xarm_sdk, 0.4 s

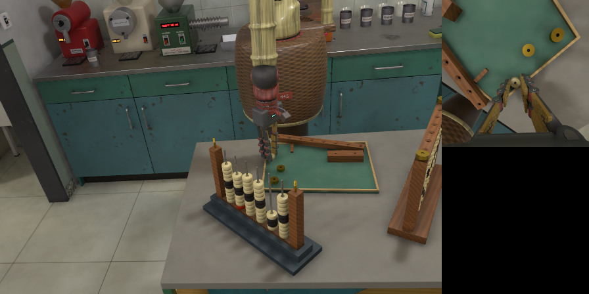R 455 -68 35, -1 0 -100, 69 -73 -1, 25. Base. Camera 1549 -79 781, -83 -12 -54, -6 99 -12
arm.set_servo_cartesian([455.3, -68.2, 34.5, -179.5, 0.3, 43.3])
arm.set_gripper_position(159)
base.move(0.0, 0.0, 0.0)

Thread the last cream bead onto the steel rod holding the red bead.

arm.set_servo_cartesian([484.2, -78.2, 97.4, -179.5, 0.3, 43.3])
arm.set_gripper_position(121)
base.move(0.2, 0.0, 0.0)
